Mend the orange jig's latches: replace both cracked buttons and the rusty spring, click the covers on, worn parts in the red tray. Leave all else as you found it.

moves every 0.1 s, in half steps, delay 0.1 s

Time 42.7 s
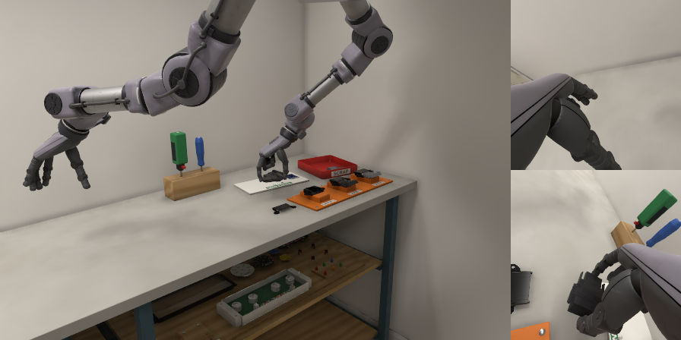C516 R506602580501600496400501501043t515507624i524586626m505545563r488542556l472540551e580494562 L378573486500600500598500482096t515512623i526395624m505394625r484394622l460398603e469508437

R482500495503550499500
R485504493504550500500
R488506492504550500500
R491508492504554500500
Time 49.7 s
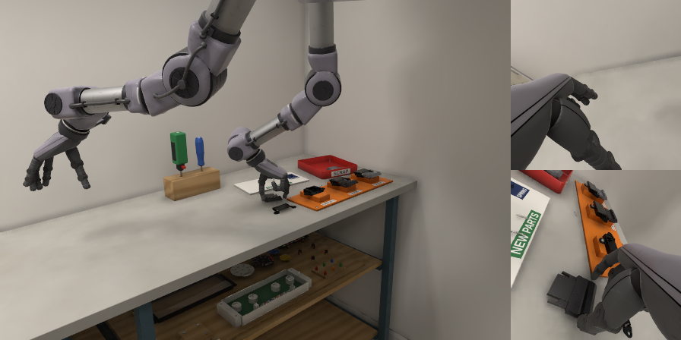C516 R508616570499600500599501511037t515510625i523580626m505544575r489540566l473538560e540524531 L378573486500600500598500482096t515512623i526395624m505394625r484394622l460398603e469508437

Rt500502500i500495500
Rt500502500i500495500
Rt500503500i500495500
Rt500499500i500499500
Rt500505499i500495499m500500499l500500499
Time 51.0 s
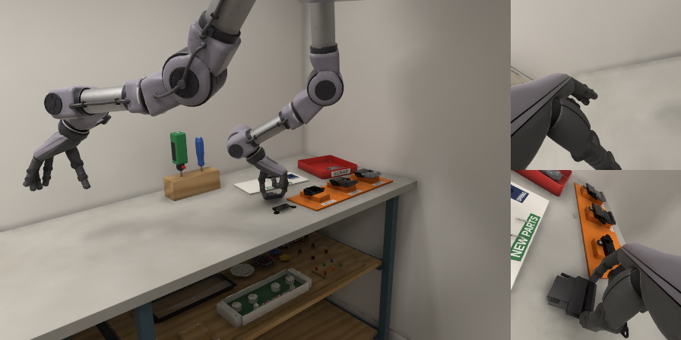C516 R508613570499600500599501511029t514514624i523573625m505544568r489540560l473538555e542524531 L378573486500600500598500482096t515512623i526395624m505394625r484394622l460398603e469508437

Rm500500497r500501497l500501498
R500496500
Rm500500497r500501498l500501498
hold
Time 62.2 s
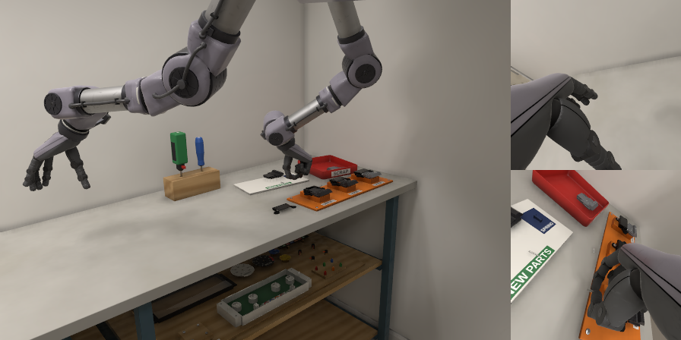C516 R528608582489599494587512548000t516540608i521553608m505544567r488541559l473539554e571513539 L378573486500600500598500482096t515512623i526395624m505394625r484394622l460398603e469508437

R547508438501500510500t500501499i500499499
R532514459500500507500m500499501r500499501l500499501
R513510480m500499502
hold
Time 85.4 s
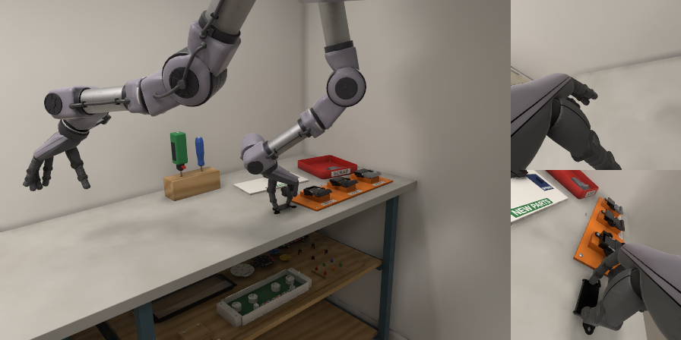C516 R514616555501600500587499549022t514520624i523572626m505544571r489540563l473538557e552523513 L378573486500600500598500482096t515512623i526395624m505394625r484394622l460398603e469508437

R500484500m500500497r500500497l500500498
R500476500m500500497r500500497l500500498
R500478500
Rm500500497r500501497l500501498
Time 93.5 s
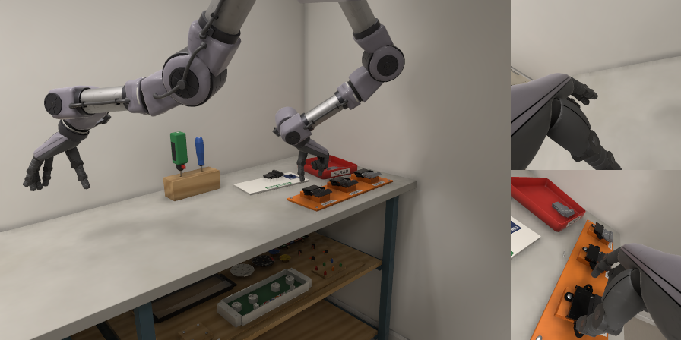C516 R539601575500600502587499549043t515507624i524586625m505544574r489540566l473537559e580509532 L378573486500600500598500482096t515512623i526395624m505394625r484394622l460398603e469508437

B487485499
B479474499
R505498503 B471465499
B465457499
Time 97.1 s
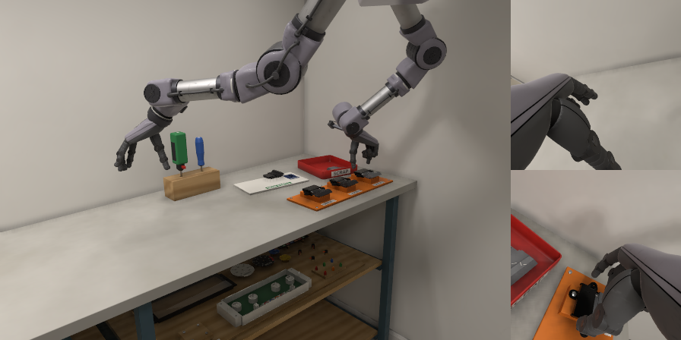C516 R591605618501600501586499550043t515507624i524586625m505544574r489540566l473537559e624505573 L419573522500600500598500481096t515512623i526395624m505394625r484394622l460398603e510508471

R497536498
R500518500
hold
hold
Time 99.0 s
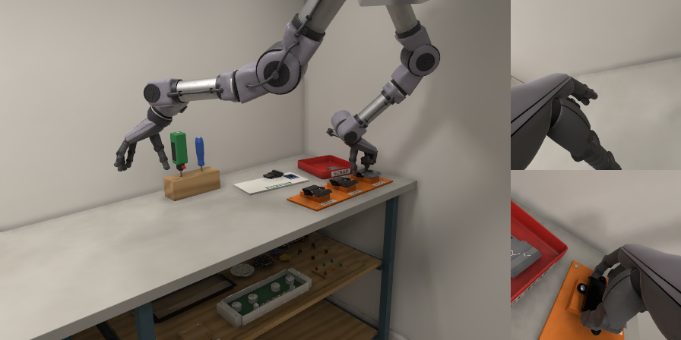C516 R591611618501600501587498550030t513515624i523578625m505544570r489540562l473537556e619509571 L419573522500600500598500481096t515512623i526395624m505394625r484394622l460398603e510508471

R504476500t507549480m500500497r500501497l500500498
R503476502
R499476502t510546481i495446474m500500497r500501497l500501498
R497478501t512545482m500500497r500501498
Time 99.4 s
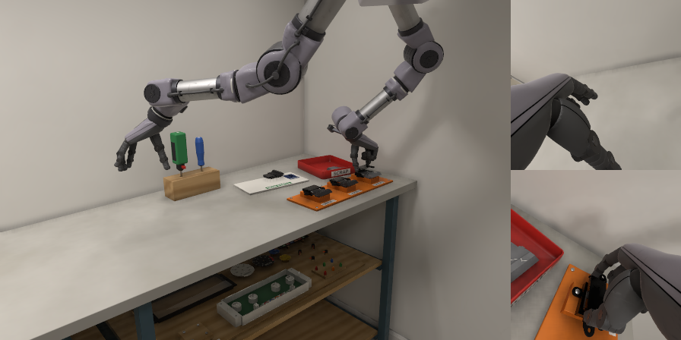C516 R591607618502600501586498550028t509519623i524581625m505544566r488541558l473537554e622507572 L419573522500600500598500481096t515512623i526395624m505394625r484394622l460398603e510508471

R500478500
R501484498
R500492500t512545482m500501499r500501499l500501499
hold
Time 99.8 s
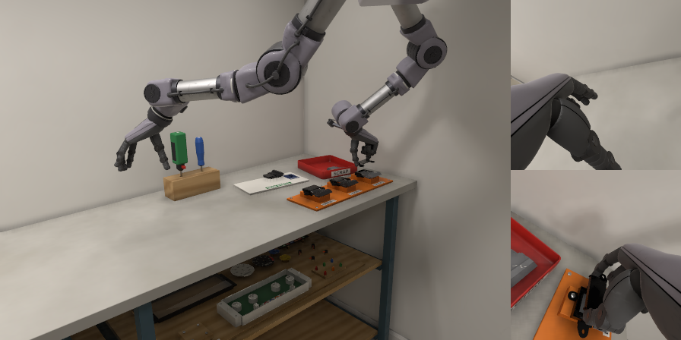C516 R591603618502600501586498550028t511519623i524581624m505544564r488542557l473538552e624504573 L419573522500600500598500481096t515512623i526395624m505394625r484394622l460398603e510508471

hold
hold
R475502498t508539486i496451482l500501499
R447502497502500501500t507531491i496458487m500501499r500501500
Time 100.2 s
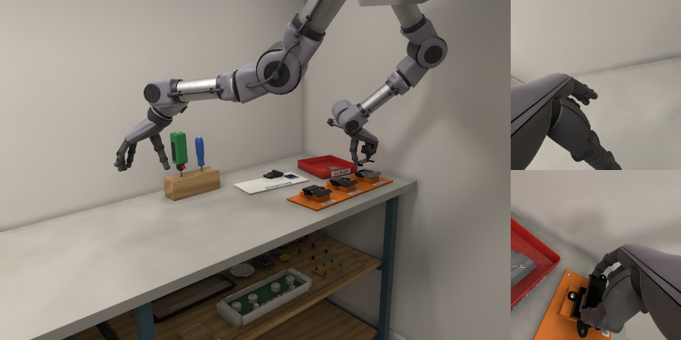C516 R591602618502600501586498550029t514519624i524582624m505545563r488543556l472539551e625504574 L419573522500600500598500481096t515512623i526395624m505394625r484394622l460398603e510508471

R418502494502500504500t507523495i497465492
R403502495505500503500t505519496i497469494
R392502494507500504500t504520496i497474495
R391502491506500506500t503521497i498478496
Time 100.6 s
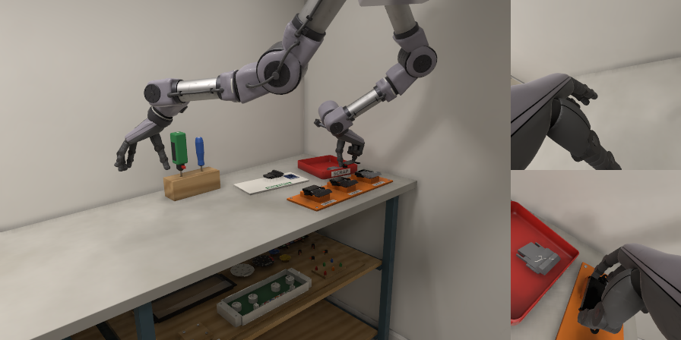C516 R575603617500600503586498550033t517513625i523577625m505546562r488543556l472540551e615512570 L419573522500600500598500481096t515512623i526395624m505394625r484394622l460398603e510508471

R396502492507500507500t502520497i498480496
R395502494508500505500t502519497i498481496
R395502494508500505500i498482496
R393500495507500507500t502518498i498483497
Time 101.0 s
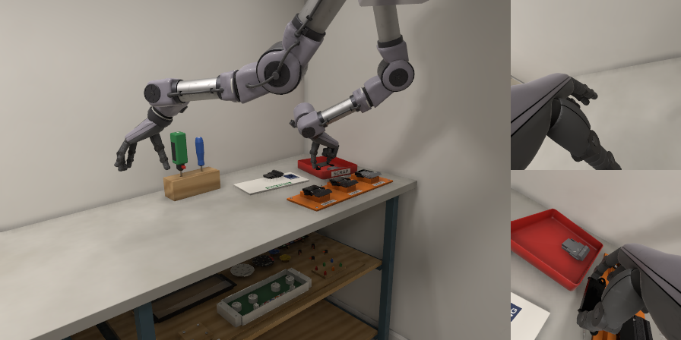C516 R551603616496600509586499550034t517512624i523577625m505546562r488544556l472540551e597521565 L419573522500600500598500481096t515512623i526395624m505394625r484394622l460398603e510508471

R392502494507500507500
R395506494507500504500t501517498
R403522492505500503500
R416538493504500505500i498484497
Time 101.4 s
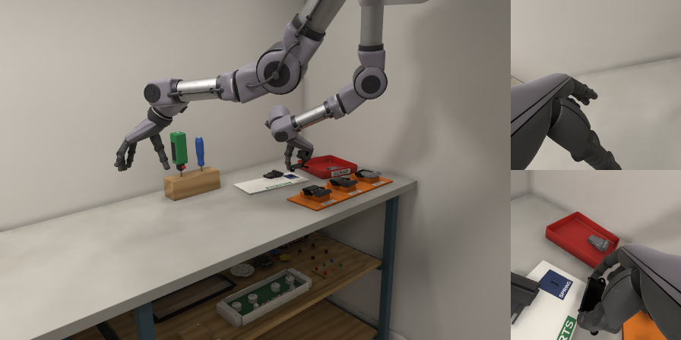C516 R528604615492599514586500550034t517512624i523577626m505546562r488544556l472540551e577525561 L419573522500600500598500481096t515512623i526395624m505394625r484394622l460398603e510508471

R450552496
R481554500
R500538500
R503518499
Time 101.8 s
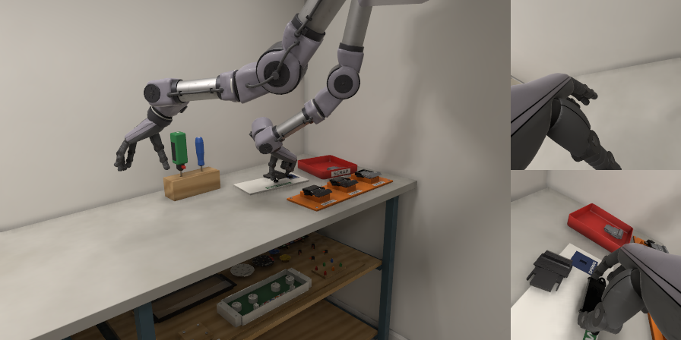C516 R516614614490598516587501550034t516512624i523577626m505546562r488544556l472540551e559524560 L419573522500600500598500481096t515512623i526395624m505394625r484394622l460398603e510508471

hold
R500502500
hold
hold
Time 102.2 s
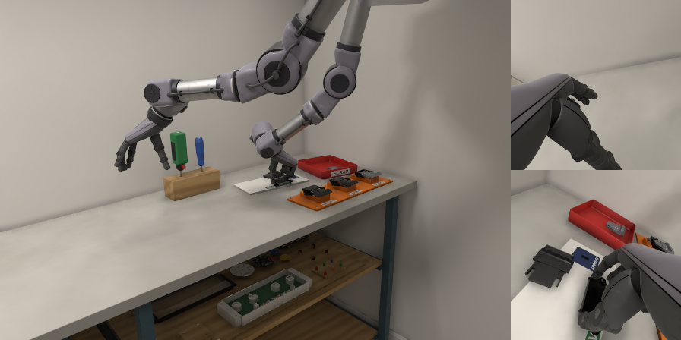C516 R516616614489598516586501550034t516512624i523577626m505546562r488544556l472540551e557524560 L419573522500600500598500481096t515512623i526395624m505394625r484394622l460398603e510508471

Rt502512499i499488498
Rt501504500i500496500
R500500500t500499500i500501500
hold
Rt500499500i500501500
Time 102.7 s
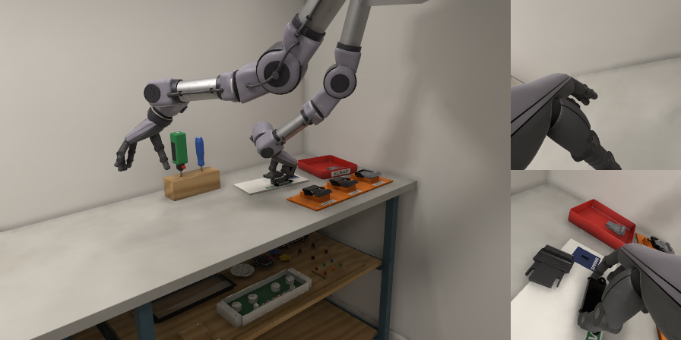C516 R516616614489598516586501550035t516511624i523578626m505546562r488544556l472540551e557524560 L419573522500600500598500481096t515512623i526395624m505394625r484394622l460398603e510508471

Rt500499500
Rt500497500i500502500
Rt500495500i501505500m500499503r500499503l500499502
Rm500499506r500499505l500499504
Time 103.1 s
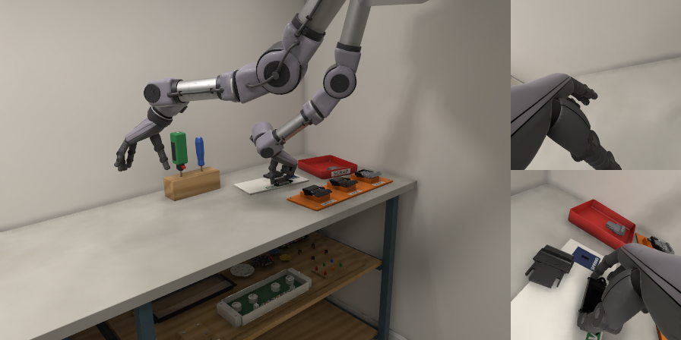C516 R516616614489598516586501550037t516510624i523580626m505546562r488544556l472540551e557524560 L419573522500600500598500481096t515512623i526395624m505394625r484394622l460398603e510508471

Rt499497500r500499505l500499505
Ri500501500m500500506r500499505l500499505
Rt499501500m500500506r500499504l500499504
Rm500499505r500498504l500499504
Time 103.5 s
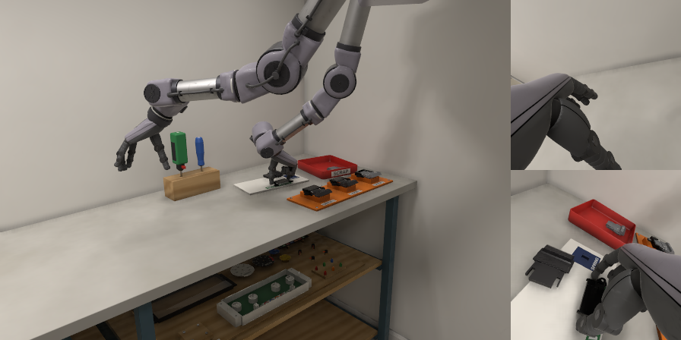C516 R516616614489598516586501550043t515506624i524584626m505545568r488542561l473539556e557524560 L419573522500600500598500481096t515512623i526395624m505394625r484394622l460398603e510508471

R500496500t500502500m500499504r500498503
R500488500r500499502
R502468501t500502500
R507450500
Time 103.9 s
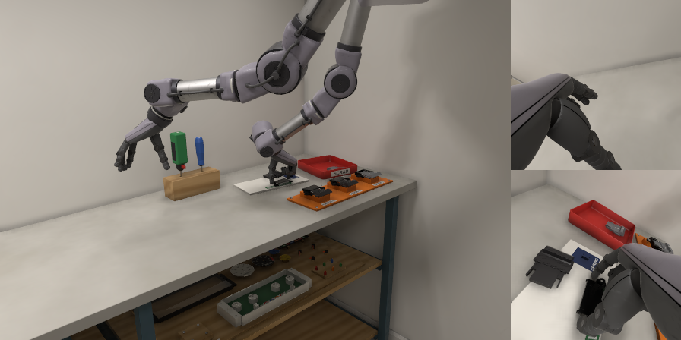C516 R516615614489598516586501550041t515507624i524584626m505543574r489540565l473538559e558524560 L419573522500600500598500481096t515512623i526395624m505394625r484394622l460398603e510508471

R534442498
R565444495497498498500
R593466493496500495500
R605488492496500495500
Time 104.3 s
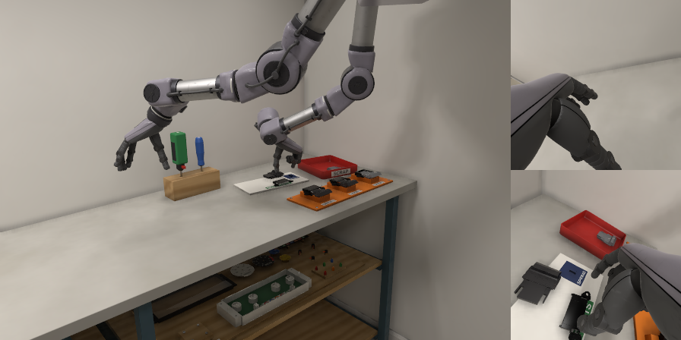C516 R523603613490598515586501551040t515509624i524584626m505543574r489540566l473538559e573525560 L419573522500600500598500481096t515512623i526395624m505394625r484394622l460398603e510508471

R611500491493500496500
R608500491493500496500
R607500493493500496500
R611500491492500495500
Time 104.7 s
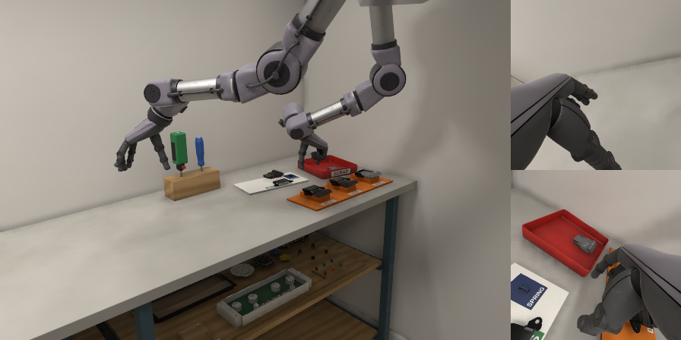C516 R546602612493599511586501551040t515509624i524584626m505543574r489540566l473538559e594522561 L419573522500600500598500481096t515512623i526395624m505394625r484394622l460398603e510508471

R610500493492500495500
R608500491493500496500
R608500491494500494500
R608500491494500494500
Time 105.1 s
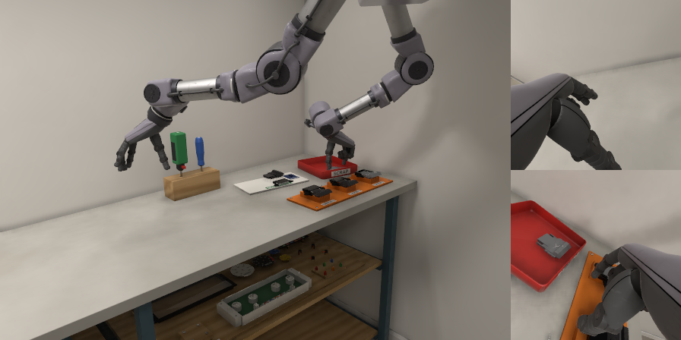C516 R570602609496600505586501551040t515509624i524584626m505543574r489540566l473538559e614514563 L419573522500600500598500481096t515512623i526395624m505394625r484394622l460398603e510508471

R607500493493500496500
R603500493495500497500
R583506494497500498500
R558512495
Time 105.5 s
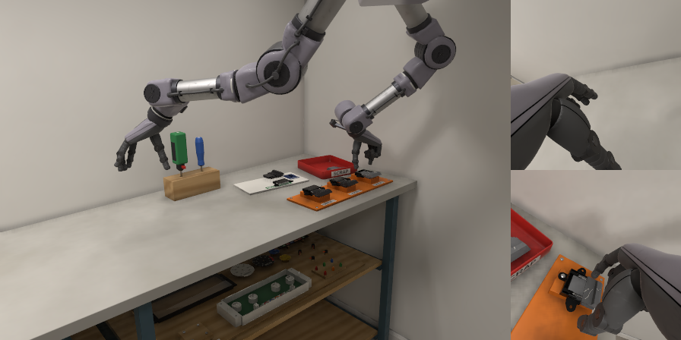C516 R593602608500600501586500551040t515509624i524584626m505543574r489540566l473538559e628504565 L419573522500600500598500481096t515512623i526395624m505394625r484394622l460398603e510508471

R528510497
R508504498
hold
hold
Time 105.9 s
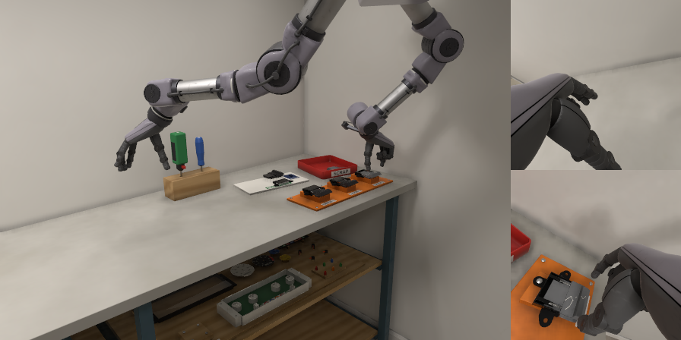C516 R601604607500600500586500551040t515509624i524584626m505543574r489540566l473538559e632500565 L419573522500600500598500481096t515512623i526395624m505394625r484394622l460398603e510508471

R500520500498500499500
R500538500
R498532499
R500516500
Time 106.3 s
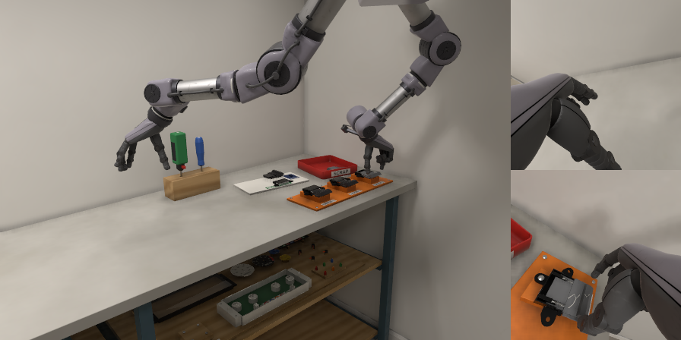C516 R601608607500600500586500551040t515509624i524584626m505543574r489540566l473538559e629503564 L419573522500600500598500481096t515512623i526395624m505394625r484394622l460398603e510508471

hold
hold
hold
Rt500502500i500497500
Rt500503500i499495500
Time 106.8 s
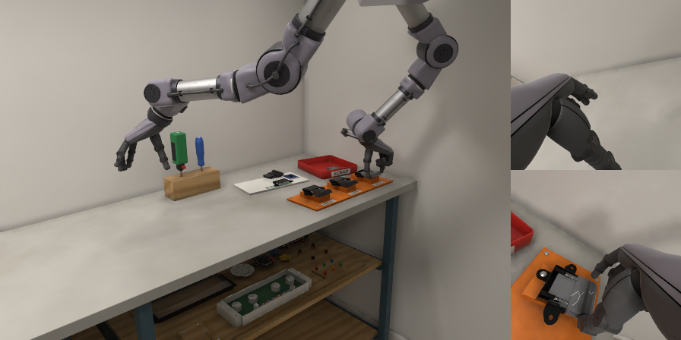C516 R601610607500600500586500551040t515509624i524584626m505543574r489540566l473538559e628504563 L419573522500600500598500481096t515512623i526395624m505394625r484394622l460398603e510508471

hold
Rt500503500i499495500
Rt500503500i499495500
Rt500503500i499495500
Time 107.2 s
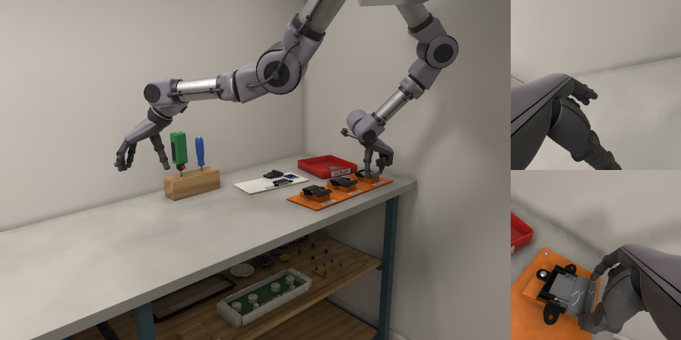C516 R601610607500600500586500551034t515512624i523578626m505543574r489540566l473538559e628504563 L419573522500600500598500481096t515512623i526395624m505394625r484394622l460398603e510508471

Rt500498500i499495500
Ri499494500
Rt501503500i500496499
Rt501511499i500493498m500500498r500500498l500500498
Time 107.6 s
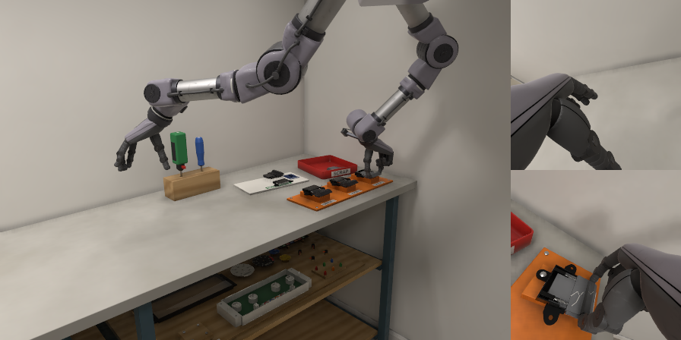C516 R601610607500600500586500551033t515510624i523574626m505543574r489540566l473538559e628504563 L419573522500600500598500481096t515512623i526395624m505394625r484394622l460398603e510508471

Rt501518498i499489497m500500497r500500497
Ri499488497m500500497l500500497
R500498500t501516498i499486497m500500497r500500497
R500496500m500500497r500500497l500500498
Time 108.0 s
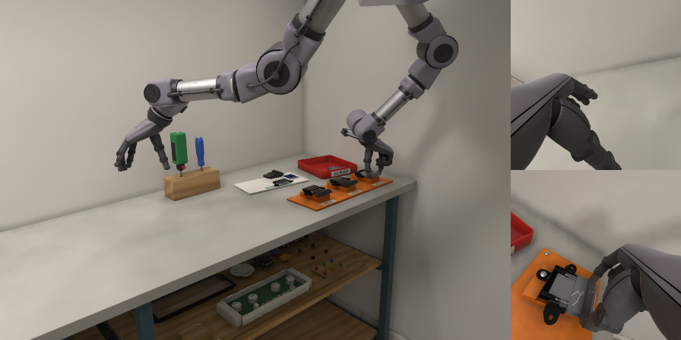C516 R601610607500600500586500551030t514514624i523574625m505544571r489540563l473538557e628504563 L419573522500600500598500481096t515512623i526395624m505394625r484394622l460398603e510508471

R501492498503500502500i499485497m500500497l500500498
R501488498509500508500m500500497r500500497l500500498
R502484497512500510500
R502478497514500511500m500500497r500501497l500501498
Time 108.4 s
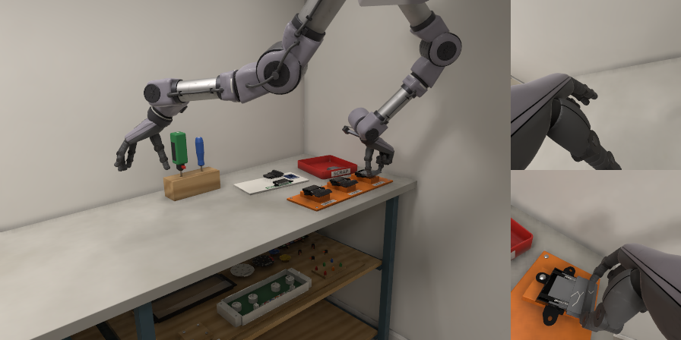C516 R601608607497600504586501551029t514514624i523573625m505544568r489540559l473538555e630503563 L419573522500600500598500481096t515512623i526395624m505394625r484394622l460398603e510508471

R492482497511500509500
R477490495t503515498m500500497r500501498l500501498
R456498491
R439500487
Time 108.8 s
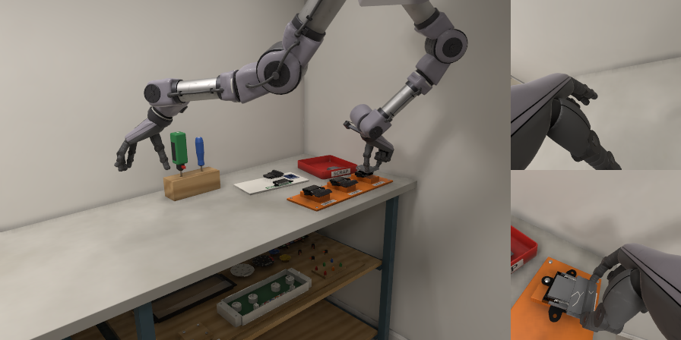C516 R598605606492599510586502551029t514514624i523573625m505544565r488541557l473539553e632501560 L419573522500600500598500481096t515512623i526395624m505394625r484394622l460398603e510508471

R426500485m500501499r500501499l500501499
R422500485
R417502484
R417502484498500499500
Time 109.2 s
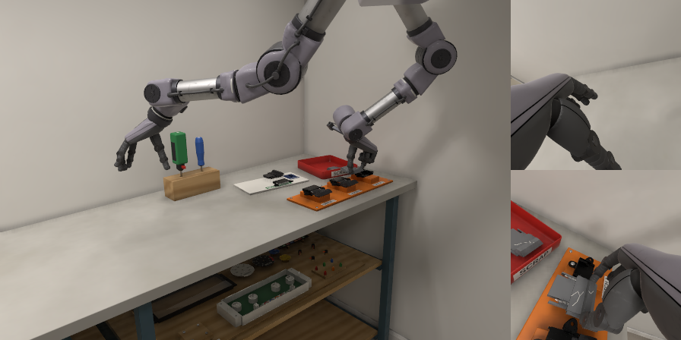C516 R582605603492599510586502551030t514514624i523573625m505544563r488542556l472540552e624508556 L419573522500600500598500481096t515512623i526395624m505394625r484394622l460398603e510508471

R420500484
R417500484498500499500
R420500484
R417500484498500499500
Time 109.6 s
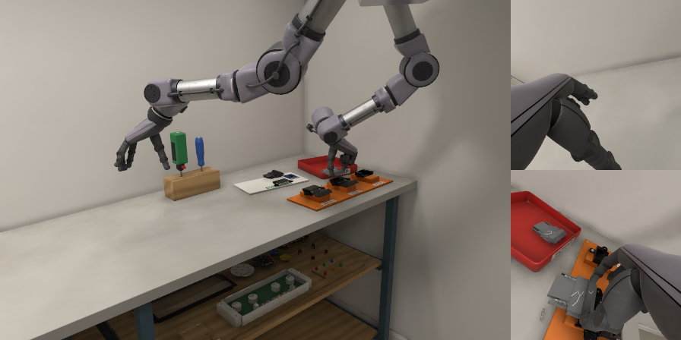C516 R564605599493599509586502551030t514514624i523573625m505545563r488542556l472540551e611517552 L419573522500600500598500481096t515512623i526395624m505394625r484394622l460398603e510508471

R418502483
R417500484
R424508484
R435524486498500499500
